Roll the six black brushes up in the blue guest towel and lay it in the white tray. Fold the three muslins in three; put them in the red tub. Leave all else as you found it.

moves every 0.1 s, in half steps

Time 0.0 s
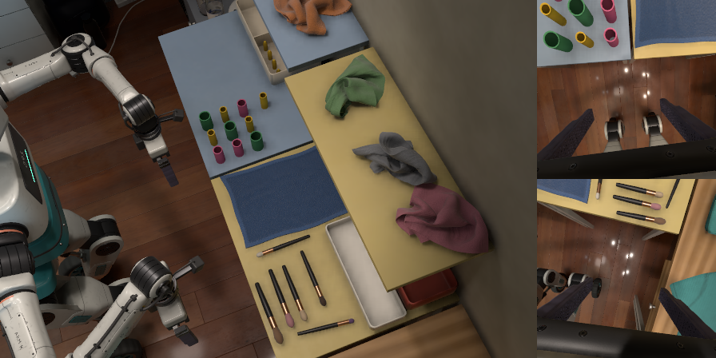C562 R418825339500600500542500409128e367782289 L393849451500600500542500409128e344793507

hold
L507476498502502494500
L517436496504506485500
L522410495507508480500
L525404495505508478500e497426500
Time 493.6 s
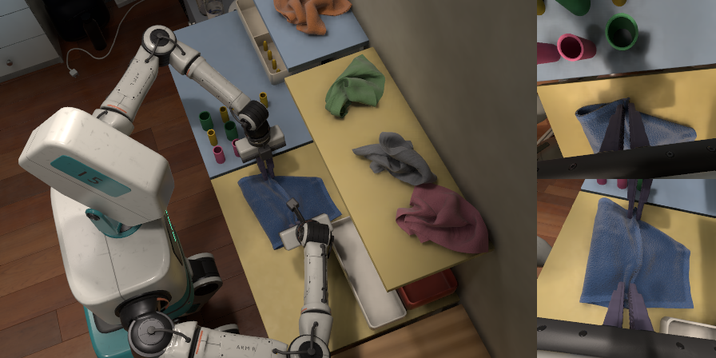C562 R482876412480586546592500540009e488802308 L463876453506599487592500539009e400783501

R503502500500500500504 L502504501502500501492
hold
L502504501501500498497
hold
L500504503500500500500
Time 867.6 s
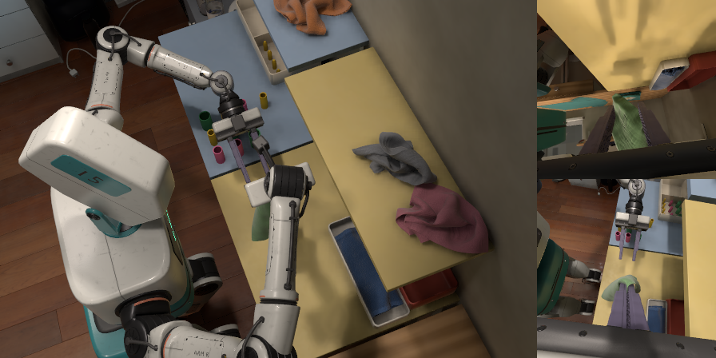C562 R472784398483588544594500535002e473742296 L460837430532544416593500536044e368788507

hold
hold
hold
hold
hold
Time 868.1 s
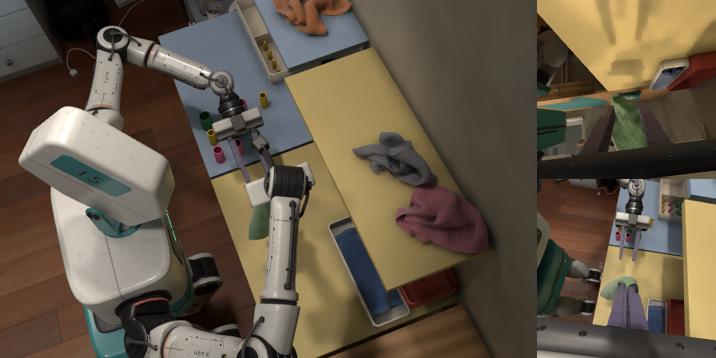C562 R472784398483588544594500535002e473742296 L460837430532544416593500536044e368788507

hold
hold
hold
hold
hold
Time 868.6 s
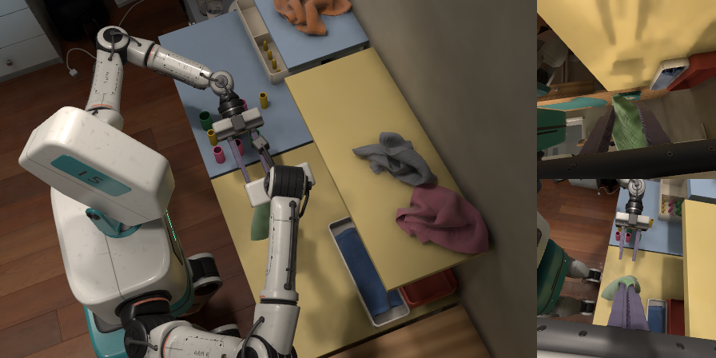C562 R472784398483588544594500535002e473742296 L460837430532544416593500536044e368788507

hold
hold
hold
hold
hold
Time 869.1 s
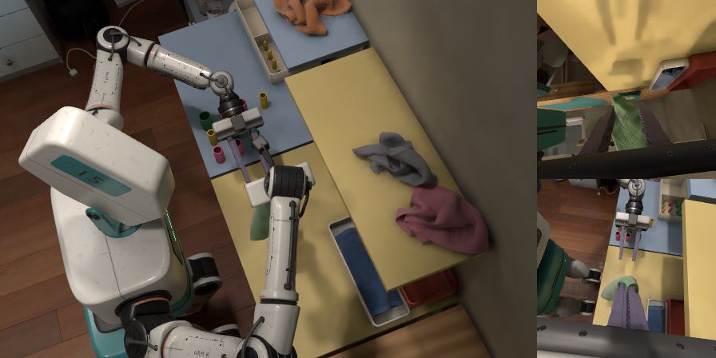C562 R472784398483588544594500535002e473742296 L460837430532544416593500536044e368788507

hold
hold
hold
hold
hold
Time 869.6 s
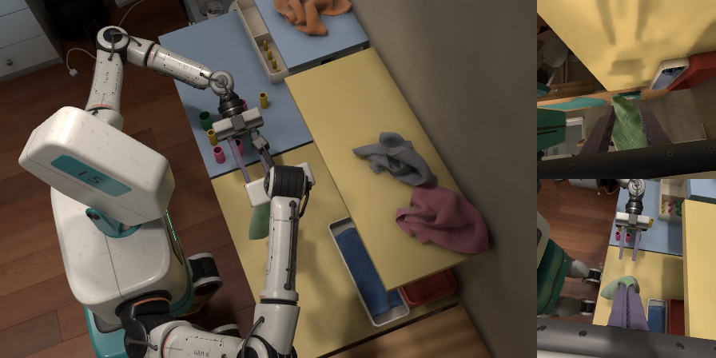C562 R472784398483588544594500535002e473742296 L460837430532544416593500536044e368788507

hold
hold
hold
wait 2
R500500500500498500500
R498500499500494500500 L501498498500502500500
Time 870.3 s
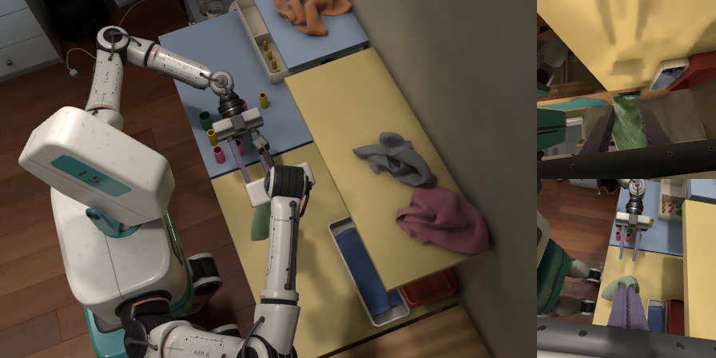C562 R472784398483588544593500536002e473742296 L460837430532544416593500536044e368788507

R497502500500488500500 L501496496497502500500
R496504499501482498500 L501492496497502500500
R496504499501476498500 L501492496498502499500
R494502498500474500500 L501490493498504499500
R494504498500476500500 L501490493
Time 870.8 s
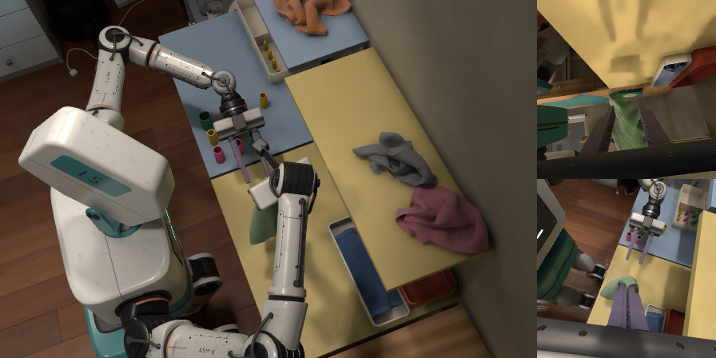C562 R471785397475588540584499554002e476745298 L460835429530542415594500533044e369788507

R494504498501478498500 L500492494497502500500
R494502498501480498500e504502511 L500492494498502499500
R496502499498482499500 L501494496498502499500
R497502497498480499500 L500492494497502500500
R497504497500478500500 L500492494497502500500
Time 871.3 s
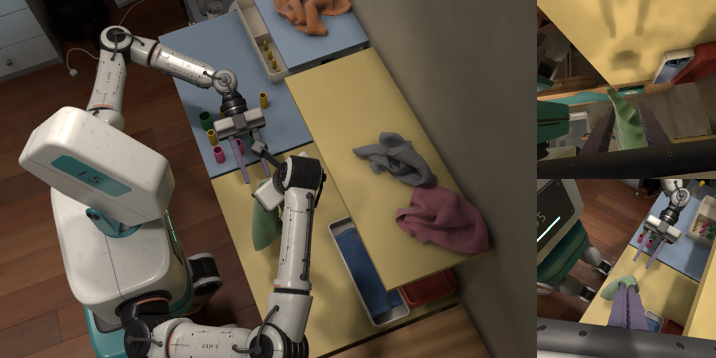C562 R470785397469589535572498569002e478747302 L460833428529541413595501532044e370788507

R497504497500480500500 L501492496498504499500
R494504498501480498500 L501494496e509494502
R494502498501478498500 L500494494497502500500e507492501
R495502496500478500500 L500492494497502500503
R497504497500478500500 L501492496498502499500
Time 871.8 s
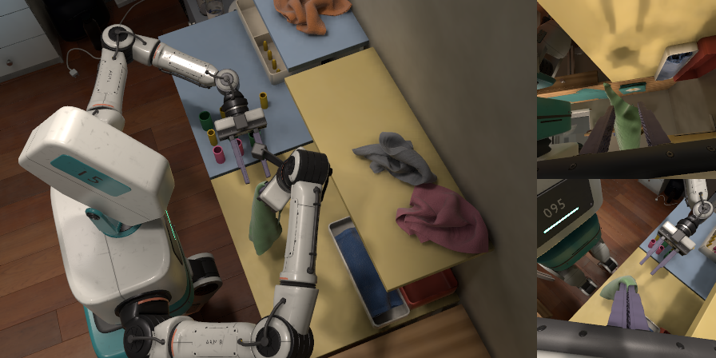C562 R469786396464589529559498581002e480749306 L460831426527539412596501529044e372787507

R496504499501478498500 L501492496498504499500
R495504496500478497500 L500492494
R497502497498478499500e500500518 L500492494497502500500
R497502497500478500500 L500490494
R495504496500478500500 L501492496498502499500
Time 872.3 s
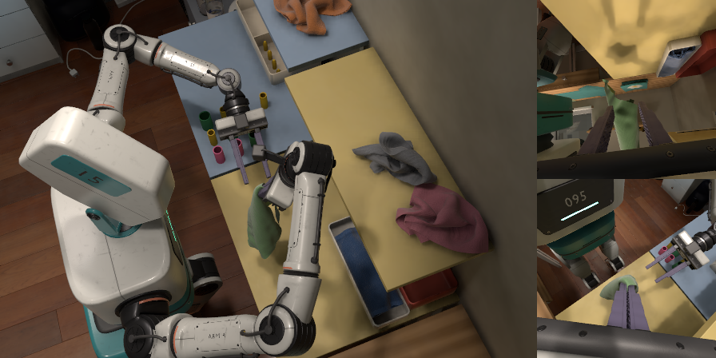C562 R468787395459589520539497592002e481750311 L460829425525537411596501527047e373787507

R497504497501480498500 L502492494498504499500
R497504497501480498500 L501494496
R497502497498482499500 L500494494498502499500
R497502497498482499500 L500492494498502499500
R495504496501476498500 L500492494497502500500
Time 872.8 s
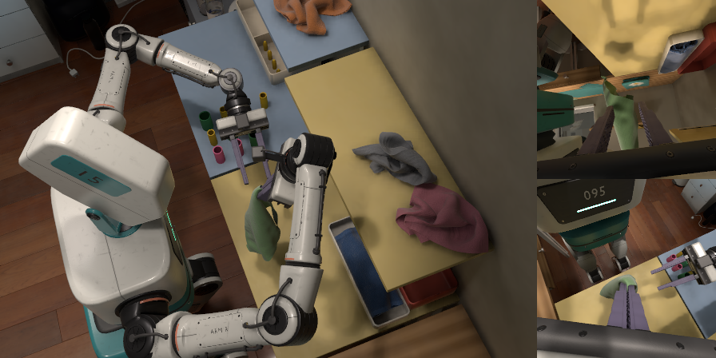C562 R467788394457589513521496598002e482751315 L460827423523536410597500525047e375787507

R497504495501472498500e500500518 L501490493497504500500
R498504496500476500500 L501492493
R497502497498480499500 L501492496498502499500
R498502499498486499500
R498502499500492500500 L500498500
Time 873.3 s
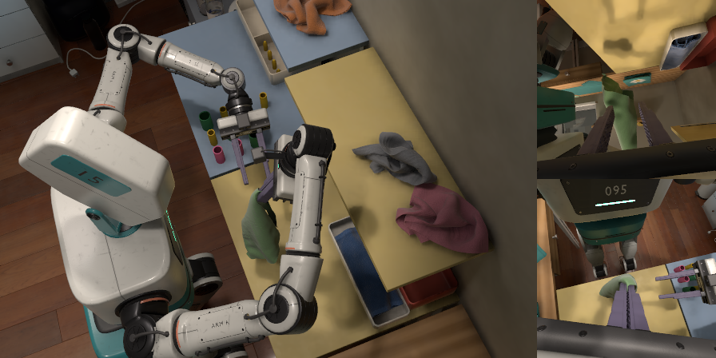C562 R466789393456590504502497600002e482752320 L460825422521534409597500523047e376787507

L500498500
hold
hold
hold
hold
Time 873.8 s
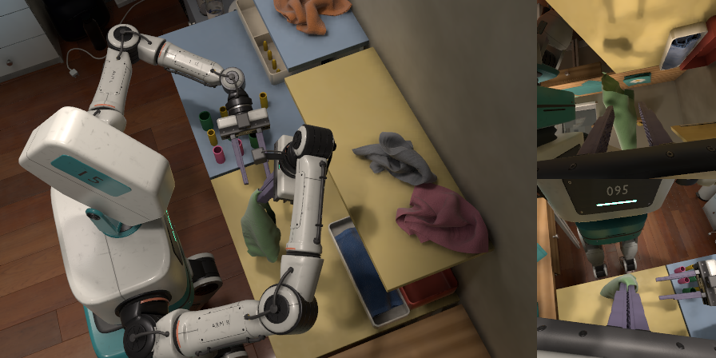C562 R466789393456590504502496600002e482752320 L460824422521534409597500523047e376787507

hold
hold
hold
hold
hold
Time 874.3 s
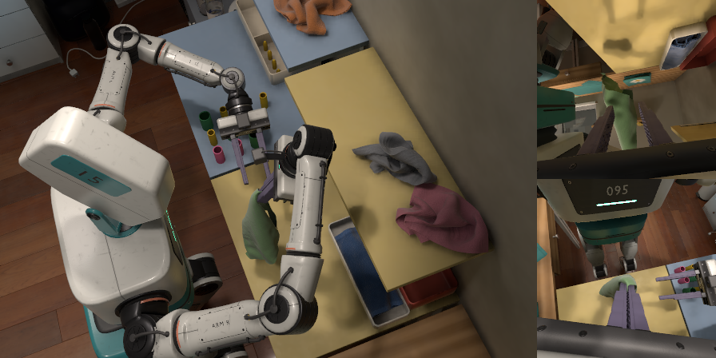C562 R466789393456590504502496600002e482752320 L460824422521534409597500523047e376787507

hold
hold
hold
hold
hold
hold
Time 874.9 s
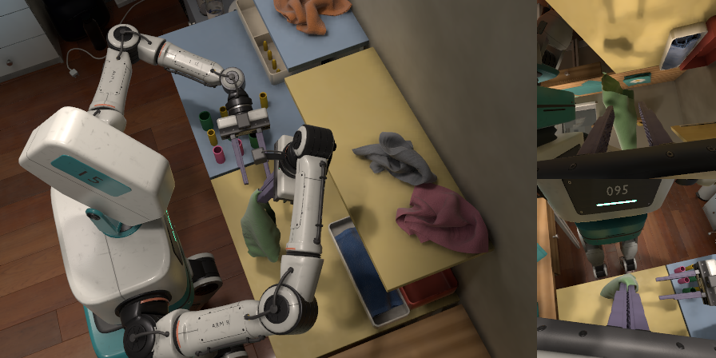C562 R466789393456590504502496600002e482752320 L460824422521534409597500523047e376787507

L501502496499502502503
L502504491497504500505
L503506484
L504508477496506499508
L506510471496508499500
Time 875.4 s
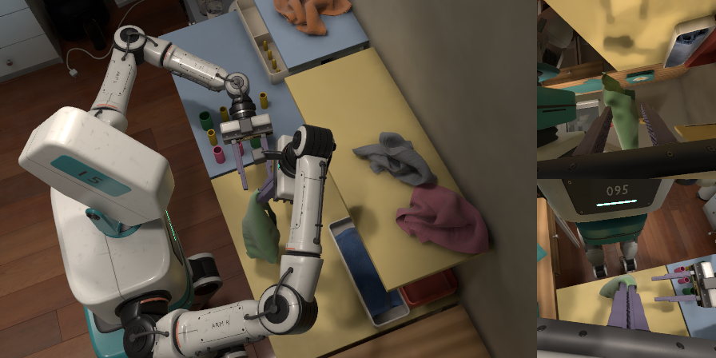C562 R466789393456590504502496600002e482752320 L461826419518532407598500519055e380788507

L507514467497508500500
L507512464498506499500
L505512463498504499500
L505510463500504500500e528496495
L504508464
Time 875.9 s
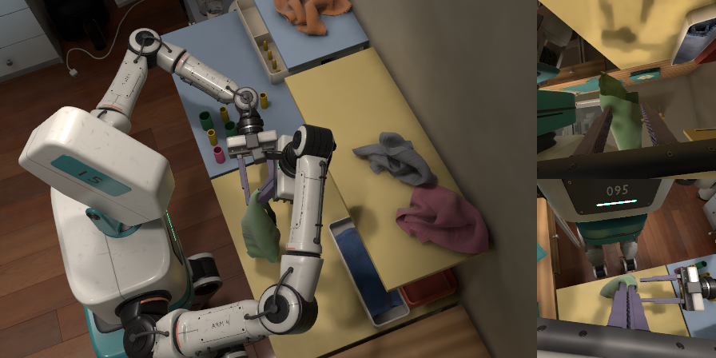C562 R466789393456590504502496600002e482752320 L463829408513531406599500513055e389790505

L503506469500502500500
L502506473500502500500
L503504481
L502502488
hold
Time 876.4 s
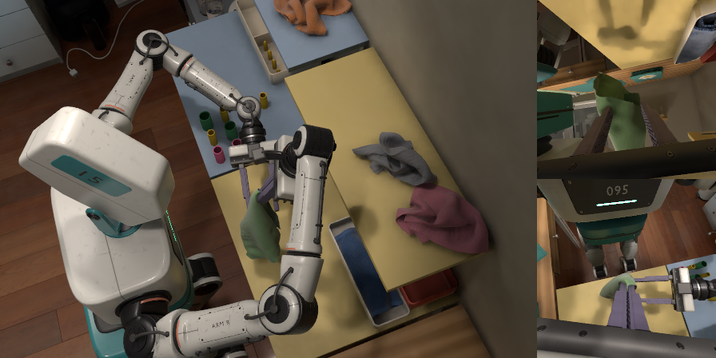C562 R466789393456590504502496600002e482752320 L463830403512531406599500512055e393790504

hold
L500500500500500500491
hold
hold
hold
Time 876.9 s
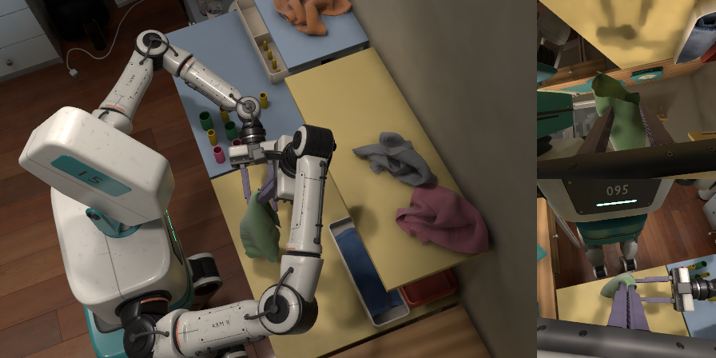C562 R466789393456590504502496600002e482752320 L463830403512531406599500512046e393790504

hold
hold
L500500500500500500491
hold
L500500500500500500491
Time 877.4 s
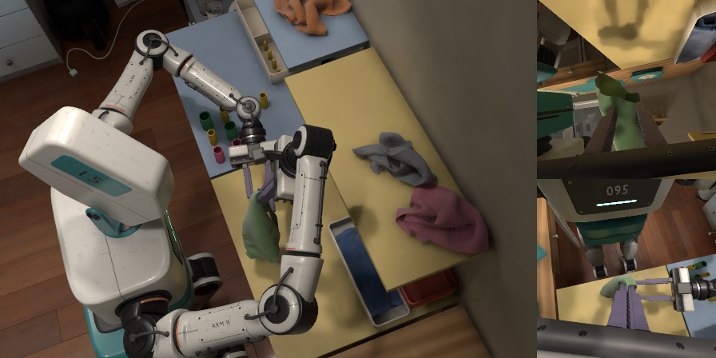C562 R466789393456590504502496600002e482752320 L463830403512531406599500512029e393790504

hold
hold
hold
hold
hold
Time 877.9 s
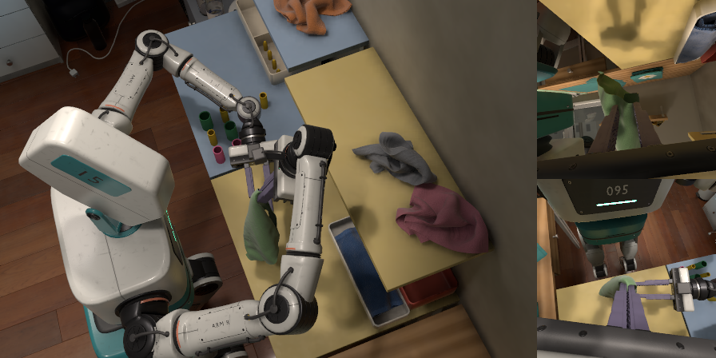C562 R466789393456590504502496600002e482752320 L463830403512531406599500512028e393790504

hold
hold
hold
hold
hold
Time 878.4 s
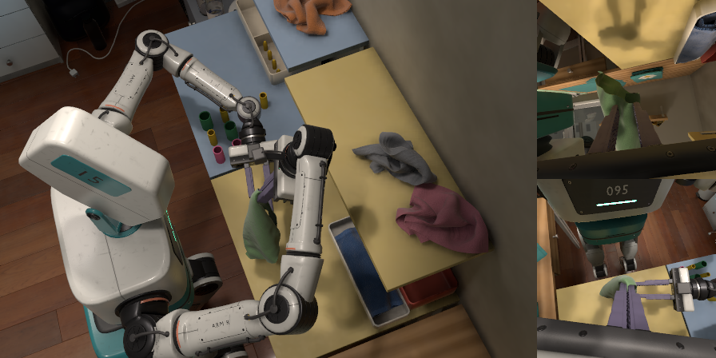C562 R466789393456590504502496600002e482752320 L463830403512531406599500512028e393790504

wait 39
L500500500500500500490
hold
hold
hold
L500500500500500500491
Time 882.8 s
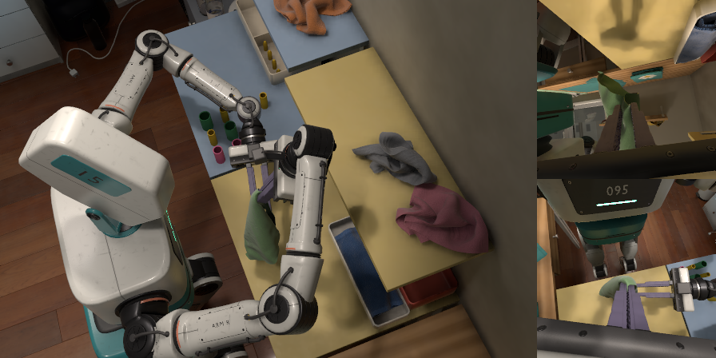C562 R466789393456590504502496600002e482752320 L463830403512531406599500512018e393790504

hold
L500500500500500500495
L500500500500500500495
hold
hold
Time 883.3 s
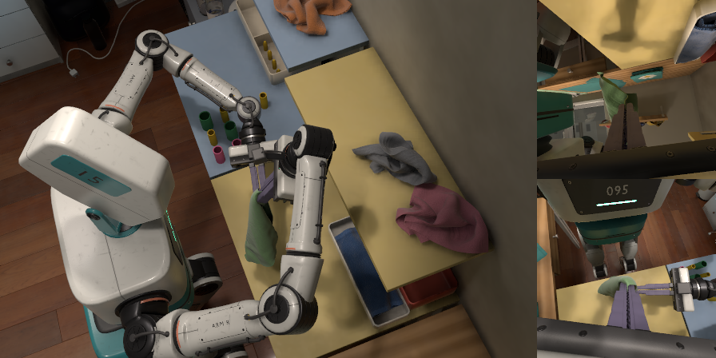C562 R466789393456590504502496600002e482752320 L463830403512531406599500512003e393790504

hold
hold
hold
hold
hold
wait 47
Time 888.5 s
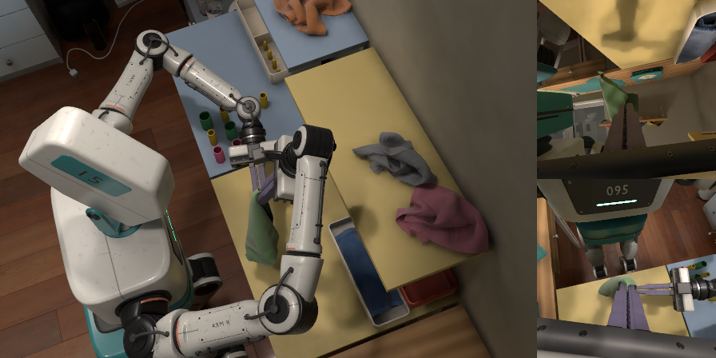C562 R466789393456590504502496600002e482752320 L463830403512531406599500512003e393790504

R499502502500504500500 L496500507504500501500
R499504502500510500500 L493498515507498501500
R498504499500514500500 L489498519510496501500
R497506500500518500500 L489498522512496502500
R499506502500520500500 L488496524513496503500
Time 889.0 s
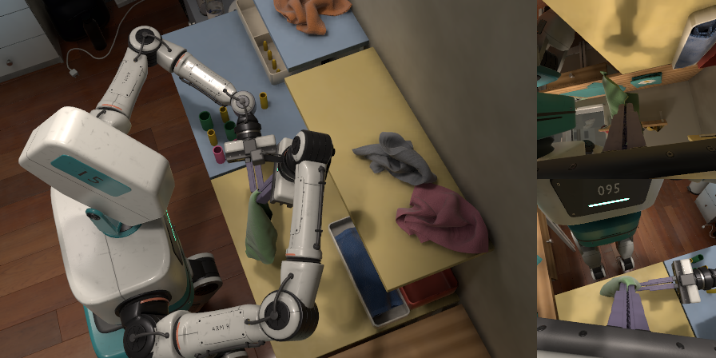C562 R466790393456590508510496599002e482752317 L462830406513536408599500514003e389787505

R499508502500520500500 L486496525514496502500
R497510500497522500500e497494476 L484494525516496503500
R496510502497524500500e495492475 L484494528516496503500
R496512502500524500500e496496473 L484494531517496504500
R497514500500526500500 L484492531519496503500
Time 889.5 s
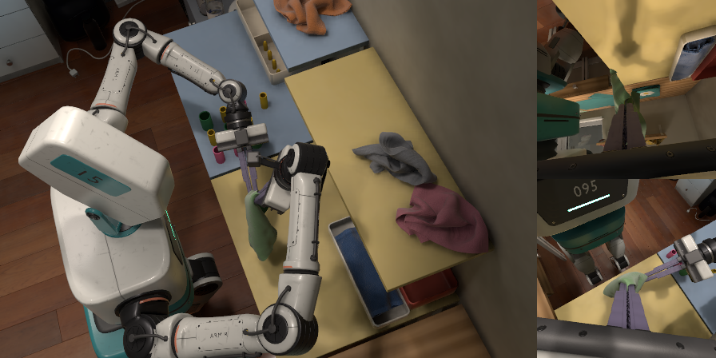C562 R465793394459590517533497594002e482752311 L457828414516551415598500519003e381780506

R497514500499528502500 L483490530519496503500
R494516500499528502500 L483490530520496504500
R494516500500528500500 L484490531519494506500
R494516500500528500500 L483488530519494506500
R496518502499528502500e491494474 L481488531520494504500
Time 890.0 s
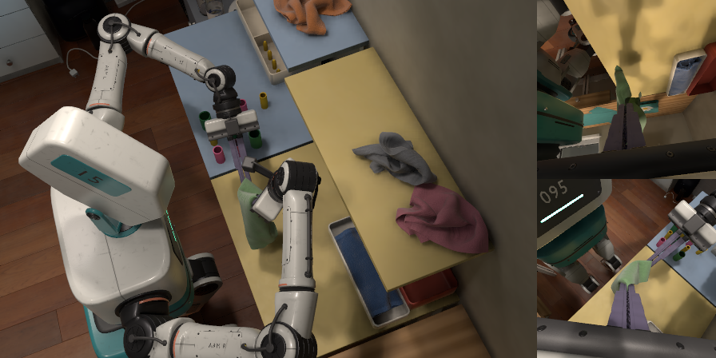C562 R464797394465590526557498582002e481752303 L453825422518566427597500524003e374776506

R496520502499528502500 L483488530520496504500
R493520502500528500500 L484486528519496506500e483480499
R494520500500528500500 L484484528519494506500e488478495
R494522500499528502500 L482482527519494506500
R493522502500526500500 L484482525518496507500
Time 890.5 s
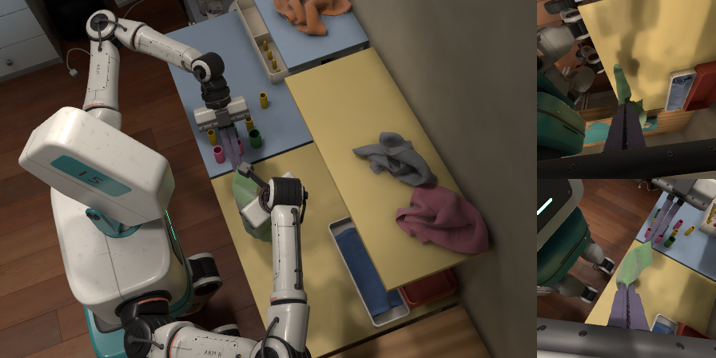C562 R462803394472590534576499564002e479751297 L448821430518579441596499529003e369771506

R493522502500524500500 L488482524516496506500
R494522500500524500500 L489482522516496506500
R494520500499522502500 L488484521515496504500
R494520500499520502500 L489484519515496504500
R494518500500518500500e491488492 L490484518512496505500
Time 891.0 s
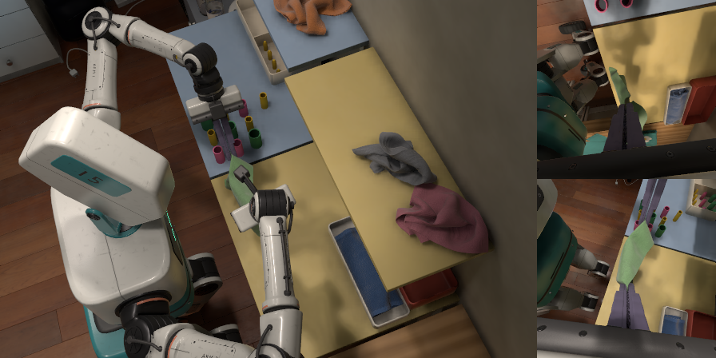C562 R460809395479590539588500547002e477750293 L444817436516587454594500533003e369768505

R494516500500516500500 L491484516512496505500
R494516500500516500500 L491488513510496503500
R497514500500514500500 L494490510509498502500
R498508499 L496494505506500502500
R500502500
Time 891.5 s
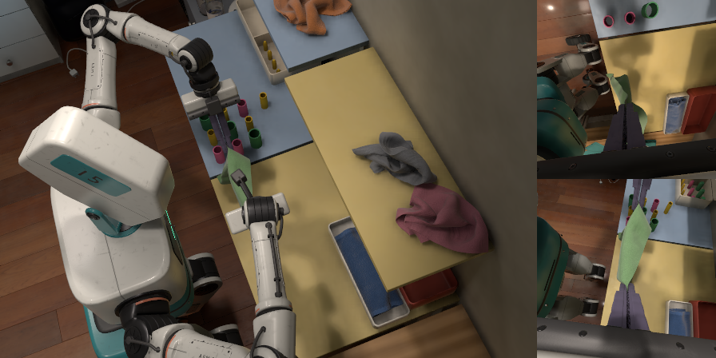C562 R459812395485590541594500535002e475748292 L442813440515591462594499535003e369765504

hold
hold
hold
hold
hold
